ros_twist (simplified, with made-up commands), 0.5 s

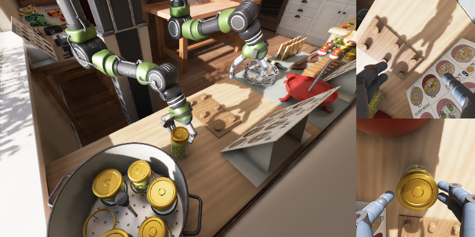R 480 -89 135, 0 0 -100, -98 -18 0, 78, tips 0 -48 146, 12 47 146, -12 47 146. L 479 275 242, 0 0 -100, 83 56 0, 100, tips 0 59 145, 12 -58 147, -12 -58 147. Base. Camera 787 -332 641, -54 41 -73, 62 79 -2

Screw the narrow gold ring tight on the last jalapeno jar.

right_twist: {linear: {x: -0.001, y: -0.001, z: -0.003}, angular: {x: 0.00, y: 0.00, z: -0.07}}
right_gripper: {position: 0.053}
right_thumb: {thumb_x: 0.000, thumb_y: 0.032, thumb_z: -0.002}
right_index: {index_x: 0.000, index_y: -0.025, index_z: 0.000}
right_middle: {middle_x: 0.000, middle_y: -0.026, middle_z: 0.000}
left_twist: {linear: {x: 0.000, y: 0.000, z: 0.000}, angular: {x: 0.00, y: 0.00, z: 0.00}}
left_gripper: {position: 0.100}
left_thumb: {thumb_x: 0.000, thumb_y: 0.000, thumb_z: 0.000}
left_index: {index_x: 0.000, index_y: 0.000, index_z: 0.000}
left_middle: {middle_x: 0.000, middle_y: 0.000, middle_z: 0.000}
cmd_vel: {linear: {x: 0.000, y: 0.000}, angular: {z: 0.000}}
